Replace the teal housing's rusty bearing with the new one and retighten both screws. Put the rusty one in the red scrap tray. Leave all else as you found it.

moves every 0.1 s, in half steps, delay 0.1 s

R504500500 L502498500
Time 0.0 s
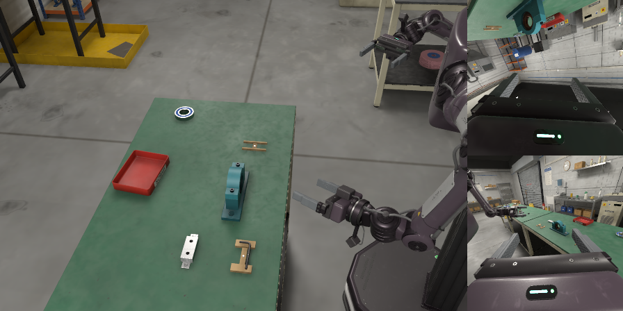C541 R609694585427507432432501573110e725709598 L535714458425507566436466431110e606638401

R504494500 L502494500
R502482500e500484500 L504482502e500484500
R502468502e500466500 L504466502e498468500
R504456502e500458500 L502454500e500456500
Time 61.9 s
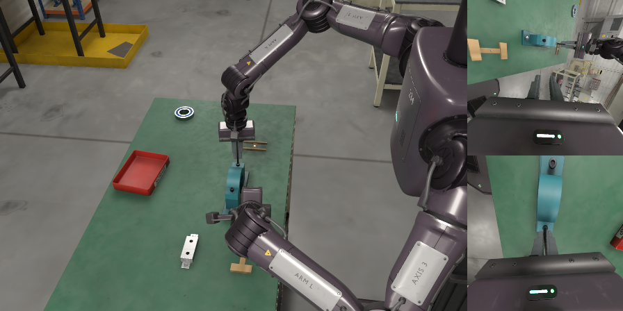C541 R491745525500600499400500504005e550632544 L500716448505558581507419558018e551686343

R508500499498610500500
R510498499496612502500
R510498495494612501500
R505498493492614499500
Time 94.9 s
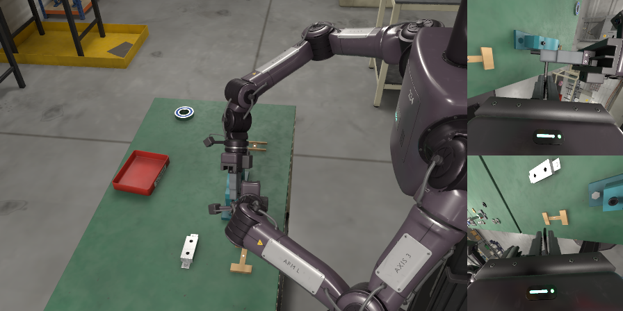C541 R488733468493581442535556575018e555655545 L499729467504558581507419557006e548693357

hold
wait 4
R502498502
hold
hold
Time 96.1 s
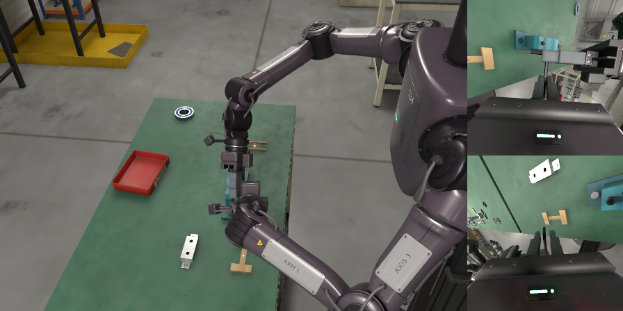C541 R488731469493581442535556575018e555654546 L499729466504558581507419558006e548693356

R505472552501520486540e516484519 L504498498
R504486572502538474540e518492518 L503492490
R504504586503558462540 L502482478
R503524598504576453536 L500470460
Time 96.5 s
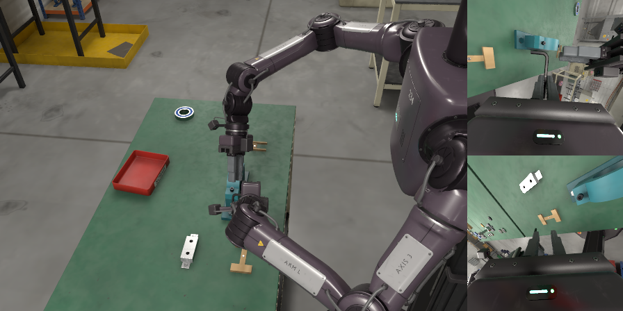C541 R489728482493583444560548564031e559650551 L499728465504558581507419558006e548692356

R501534602505584449500 L499462446
R503538598503584449500 L499458442
R502538588504580455500 L499458444
R502540568505564465500 L500468456
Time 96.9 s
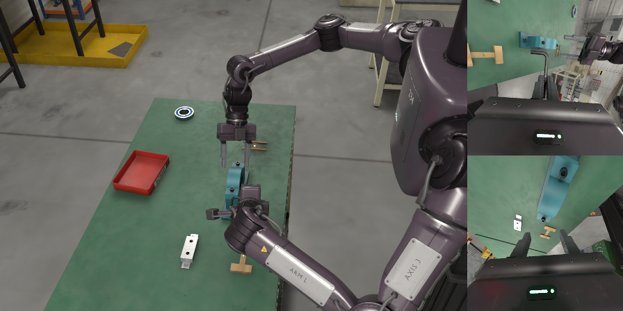C541 R489735505492587451598516513060e564653554 L499719454504558581508419558006e550689348

R502540542502546476500 L501480472
R499538512501524488500 L503490486
R499536490502508496500
R498534482
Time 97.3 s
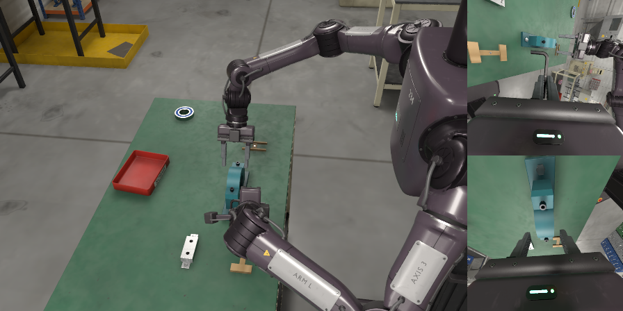C541 R488744512493589455599500484060e564656552 L499716448504558581507419558006e551686343

R498530482
R501522486
R501512492500500500460
R504504496500500500460 L502498500
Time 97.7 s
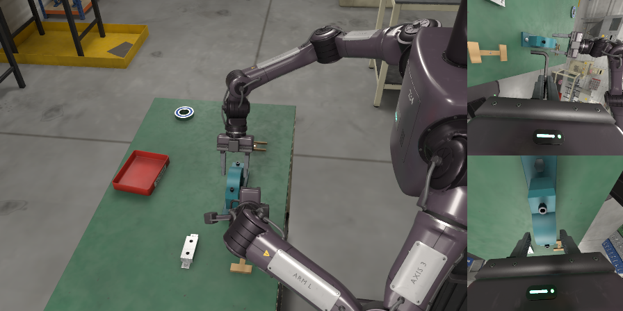C541 R488751509493589455599500483060e562660549 L499716448504558581507419558006e551686343

R504500498500500500460
hold
R502498498500500500460
R502498500500500502460
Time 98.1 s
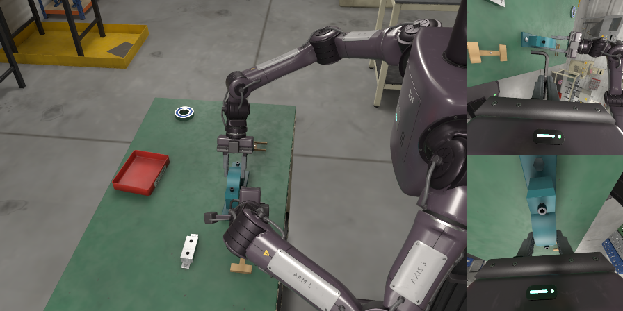C541 R488751509493589455599499483040e561660549 L499716448504558581507419558006e551686343

R502498500500500502490
R502498500500500500490
R502498500500500500490
hold
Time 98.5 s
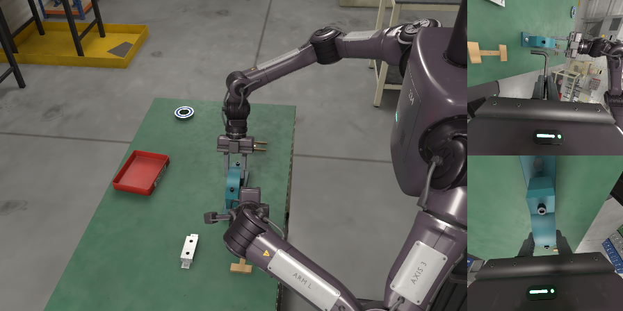C541 R488751509493589455599500483040e562660549 L498716448504558581507419558006e551686343

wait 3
R502492500
R502484500
R502466498
R500444498
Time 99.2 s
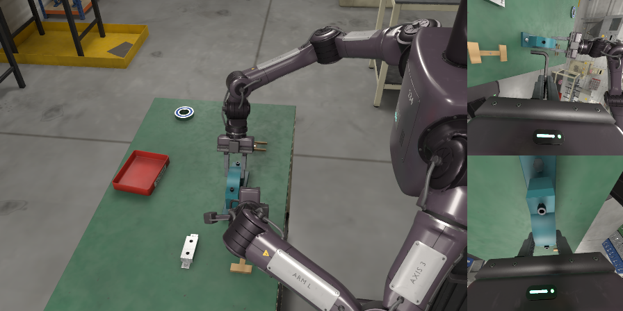C541 R488751509493589455599499483040e562660549 L498716448504558581507419558006e551686343

R500422502500502502500
R499412512500508500500e506464518
R491418529502518500500e510466517
R482432548502530500500e509476515
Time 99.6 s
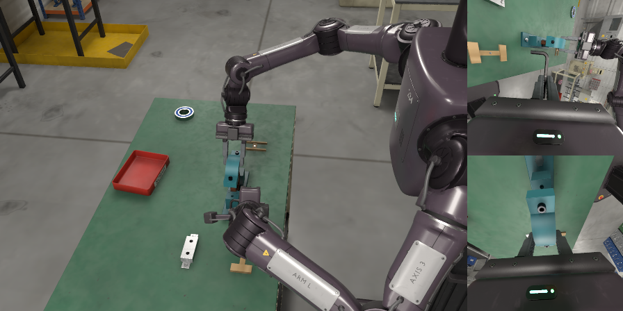C541 R487737510491589456598500480040e564654553 L498716448504558581507419558006e551686343

R474462571502542500500e513486513
R468492587502550500500e511498507
R470528591500552500500e506514501
R472556585500552502500e500522496
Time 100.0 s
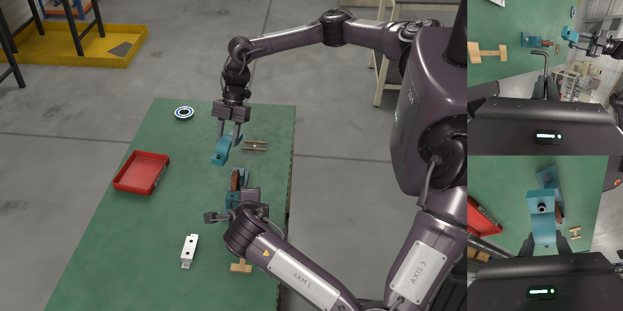C541 R481729525479590463587500451040e569651557 L498716448504558581507419558006e551686343

R476578572498544502500
R479586560498536502500
R486586543500528502500
R492580527500518504500
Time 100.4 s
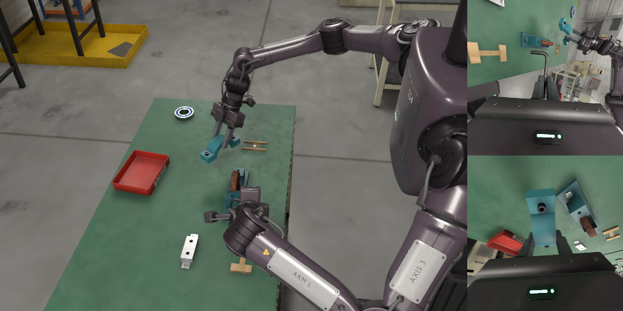C541 R475746543467590471566499424040e568658555 L498716449504558581507419558006e551686343

R499566512500510502500
R502548504500504500500
R502528498500502502500
R504518496
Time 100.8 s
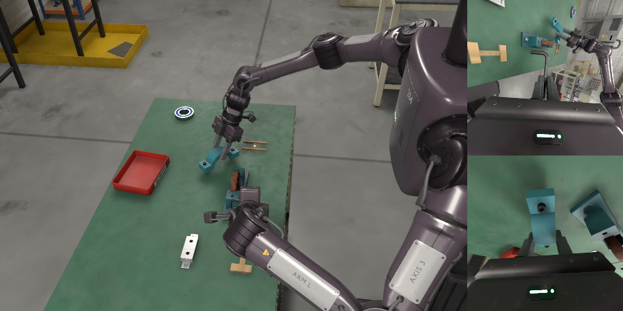C541 R473763548464589474558500418040e564665548 L498716449504558581507419558006e551686343

R504508496
R504506496500498500520
hold
R506498495500500500500
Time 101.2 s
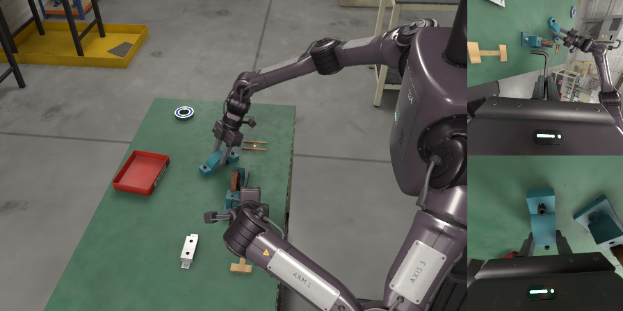C541 R473767548463589474558500418040e562667545 L499716448504558581508419558006e551686343

hold
R506500499
hold
hold
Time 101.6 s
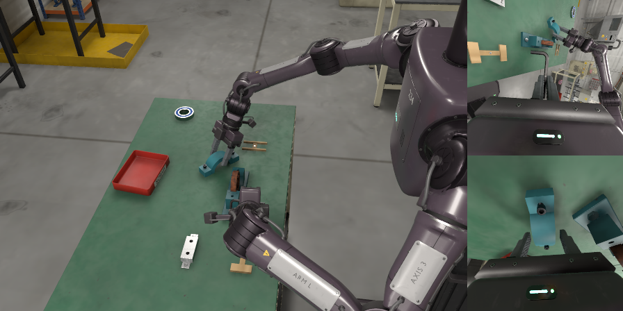C541 R473767547463589474558500418060e562667545 L498716448504558581507419558006e551686343

hold
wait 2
R506496497
hold
hold
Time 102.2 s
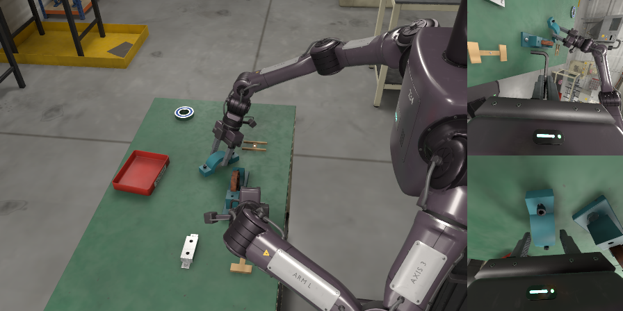C541 R473767547463589474558500418060e562667545 L498716448504558581507419558006e551686343

hold
R508488499
R512474501
R520454502503498506500
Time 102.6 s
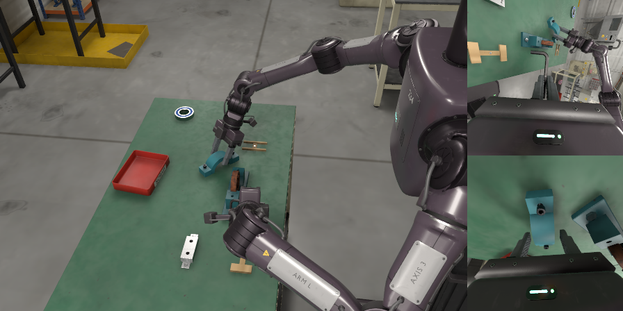C541 R474765548463589474558500418060e563667546 L498716448504558581507419558006e551686343

R526438498505496512476
R529428487510494519500
R526420476514490527500
R525420464519486536500
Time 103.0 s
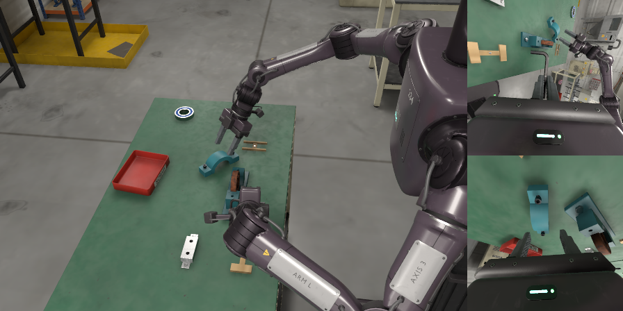C541 R479752547454586478560512421053e578662558 L499716449504558581508419558006e551686343

R525426448526484546500
R528438437533484551500
R530458431539484555500
R534476429543486554500
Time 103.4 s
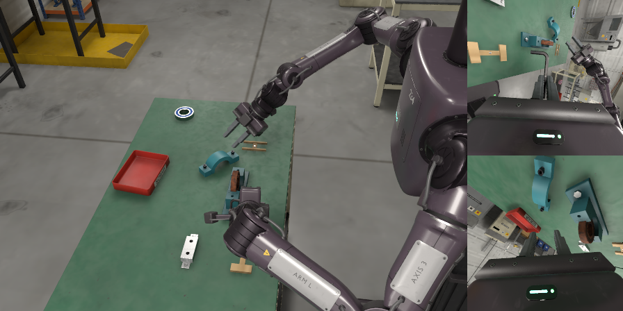C541 R485737536428569489558549435036e597655566 L499716448504558581508419558006e551686343

R536488430545490554500e529556483
R536500432547496554500e527600461
R541522438551502550500e515626438
R539540442552504545500
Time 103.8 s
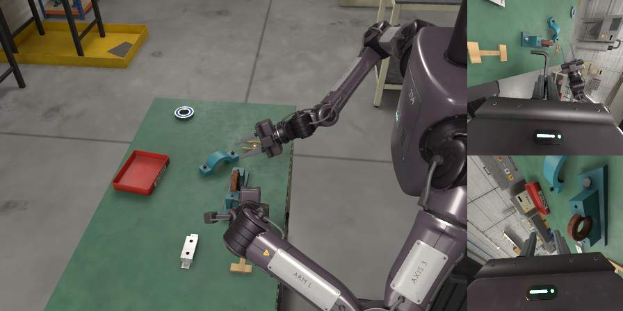C541 R492735521407537503534586462036e605665563 L498716448504558581507419558006e550686343

R533560445548506542500
R522566450541508536500
R505554463532508525500
R486536477520506516500
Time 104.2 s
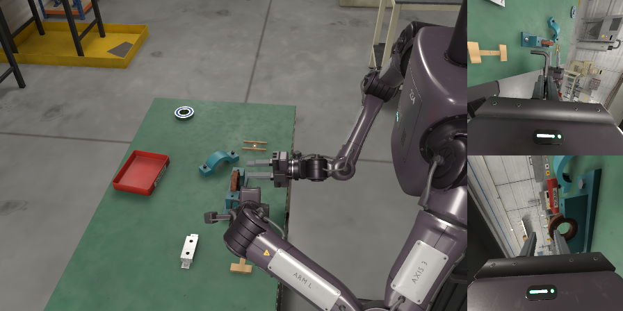C541 R498748510401506515506600493036e604691543 L498716448504558581507419558006e550686344

R467518493509502507500
R460506504502500502500
R465500507
R472498505500500500500
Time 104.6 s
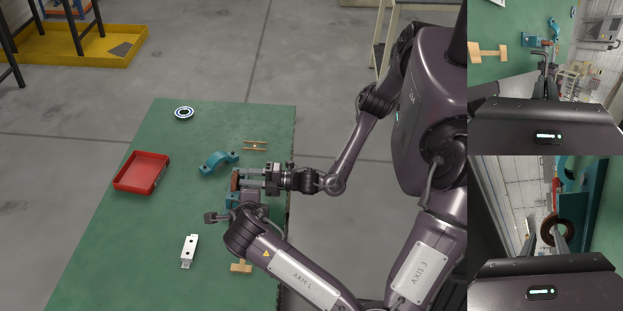C541 R490751509401500517500600500036e598699532 L498716448504558581507419557006e550686343

R482498502
R490498501500500500464
hold
hold
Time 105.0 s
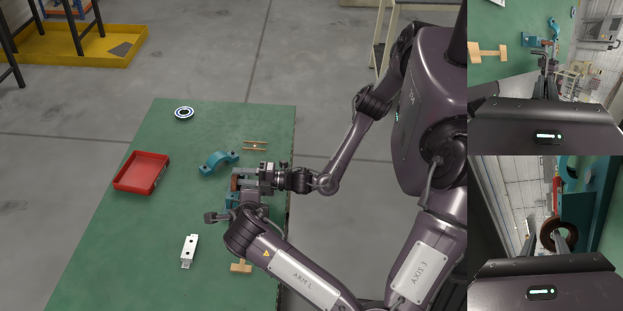C541 R486751510401500517500600500036e596699530 L498716448504558581507419557006e551686343

hold
hold
hold
hold
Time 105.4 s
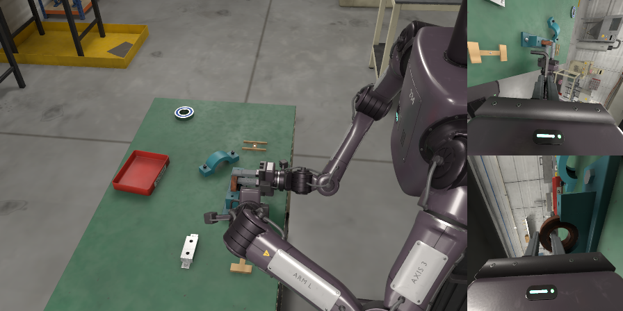C541 R486752510401500517500600500022e596699530 L498716448504558581507419558006e551686343

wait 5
R500496500
hold
hold
hold
R500492500
R500484500
R502466502
R502450504
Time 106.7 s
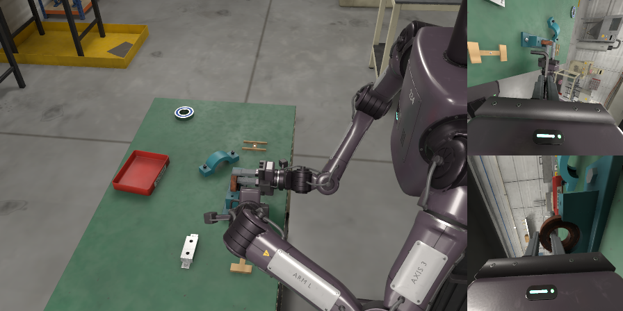C541 R486750510401501516501600500022e596698531 L498716448504558581507419558006e551686343

R501434508502500498500
R502422520503502492500e506454562
R504418542505502484500e509432579
R506420562508500473500
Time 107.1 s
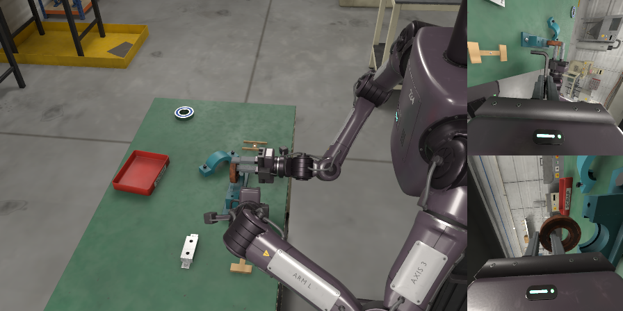C541 R486737512402504518504600501022e598691542 L498716448504558581507418557006e551686343

R507426582511498463500
R510436593512498457500
R511460595512498455500
R511480595512496455500
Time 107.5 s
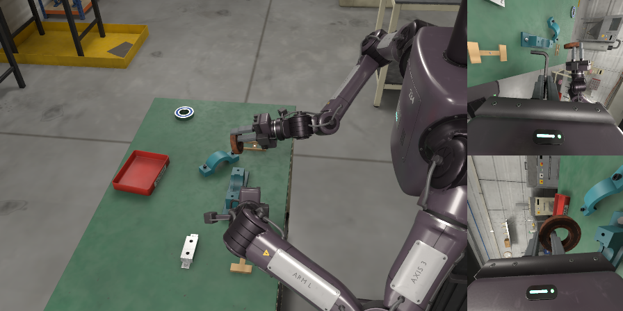C541 R487722530406530518532594508022e604666562 L498716448504558581507419558006e551686343

R513496597512494453500
R517510601512494451500
R518518607511492449500
R521520617509490443500
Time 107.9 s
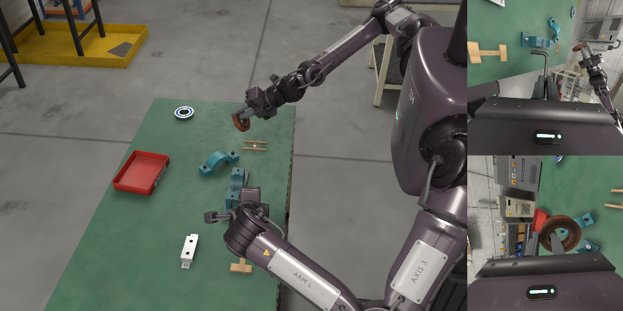C541 R490721552422560519562576518022e609646568 L498716448504558581507419558006e551686343

R523518620509488441500
R522510614505486443500
R521502604503486447500
R520496587502486454500e402520481
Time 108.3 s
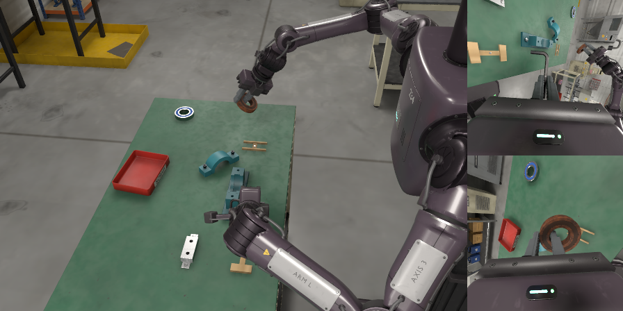C541 R494725579452586517586542527022e601649567 L498716449504558581507419558006e551686343

R516492569500486460500e396498477
R513488559501486466500e393480474
R512486549499488472500e401474469
R509486537500492480500e413478466
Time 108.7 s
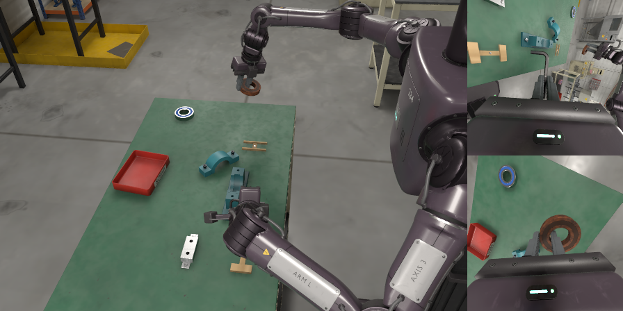C541 R497724597480597513592515536022e581649563 L498716449504558581507419558006e551686343

R508490517503496488500e446488475
Re473498486
hold
hold
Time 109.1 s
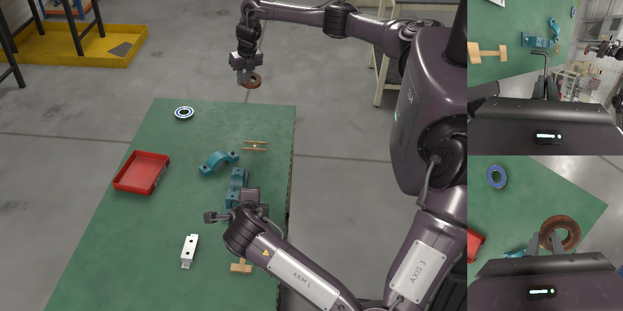C541 R498723603489599513592505539022e571646559 L498716448504558581507419558006e551686343

hold
hold
R501496494
R503496492
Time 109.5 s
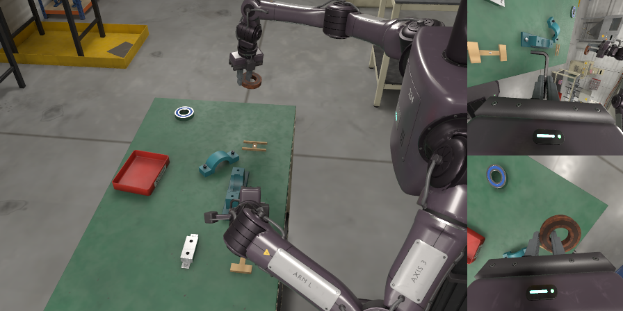C541 R498723603489599513592505539022e571646559 L499716449504558581507419558006e551686343

hold
hold
hold
hold
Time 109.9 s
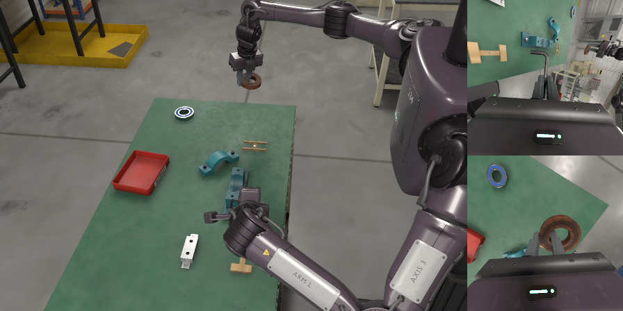C541 R498723602489599513592505539022e571646559 L499716449504558581508419558006e551686343

B500498502
B499493510
B498486521
B497479531
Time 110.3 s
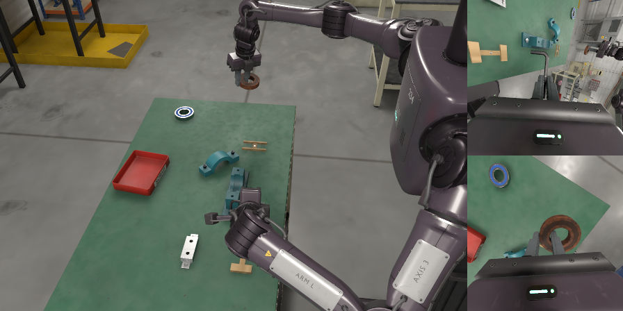C541 R495723601489599513591505541022e570646560 L499716448503558582506419558006e552686344

B497473540
B496467550
B496462558
B496457564
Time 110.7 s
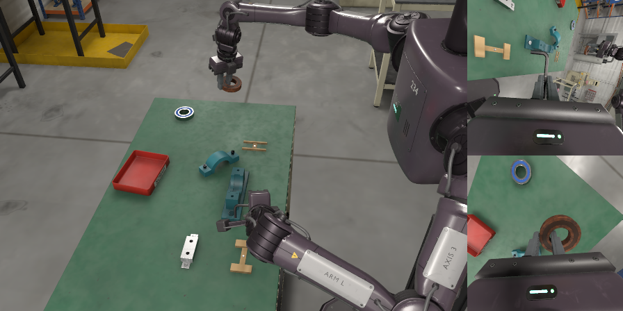C541 R477723596487599511585505553022e558646565 L502716445491558581498419558006e567686348

B496454569
B495451574
B495450576
B496449577
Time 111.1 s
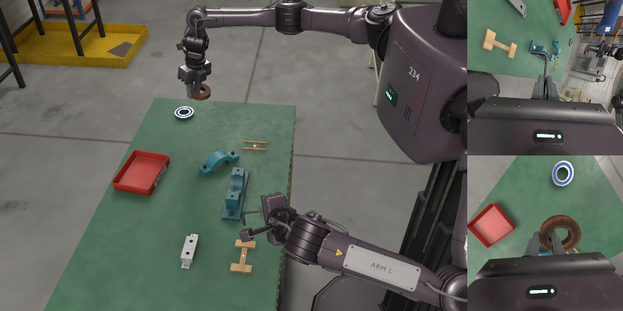C541 R450723583485599508571505570022e536646570 L507716441474558577486419556006e591686360

B496449576
B496451574
B496454571
B496456566
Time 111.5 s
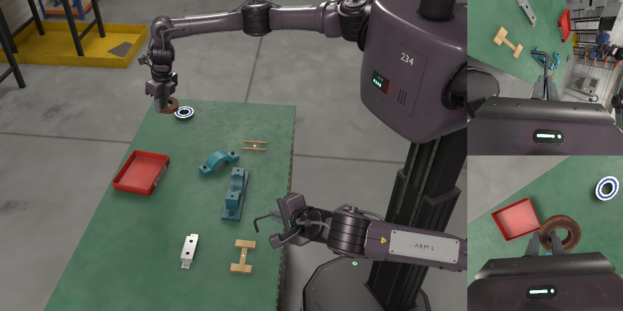C541 R424723563484599504552505585022e511646570 L513716438457558569473419551006e614686379

B496461559
B496466552
B497472544
B497477534
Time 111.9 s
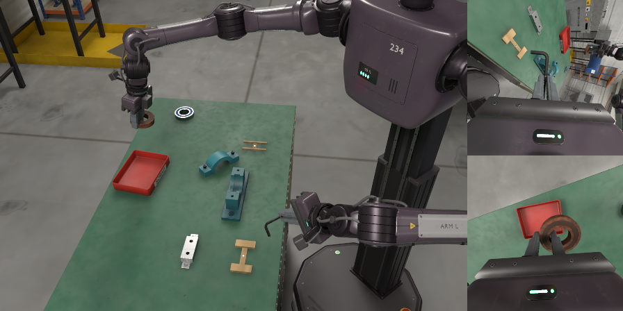C541 R408723543483599501536505593022e492646566 L518716436445558560464419546006e629686398

B498484524
B499491514
hold
R508494499
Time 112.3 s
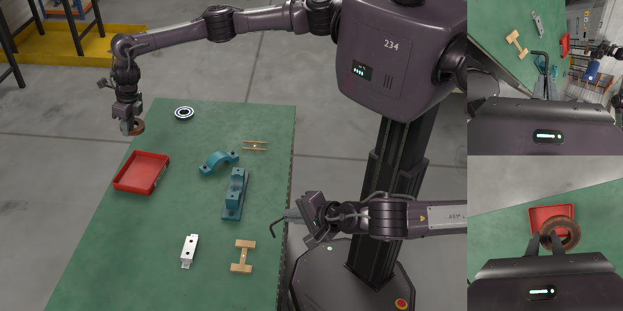C541 R403723536483599500530505595022e484646563 L520716436441558556461419543006e634686406

hold
hold
hold
hold
